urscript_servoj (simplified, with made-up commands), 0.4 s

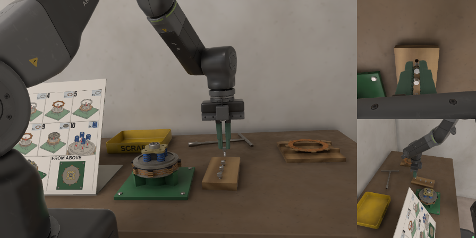R joints 24 55 75 0 50 -24, 555 -289 883, 0 0 -100, 0 -100 0, 8. Torso joints 512. Base. Camera -218 -307 1128, 96 17 -21, 16 -98 -8
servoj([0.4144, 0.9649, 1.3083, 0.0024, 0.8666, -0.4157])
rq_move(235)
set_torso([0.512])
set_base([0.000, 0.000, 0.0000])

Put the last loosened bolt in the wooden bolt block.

servoj([0.4135, 0.9835, 1.3057, 0.0030, 0.8519, -0.4241])
rq_move(254)
set_base([0.000, 0.000, 0.0003])
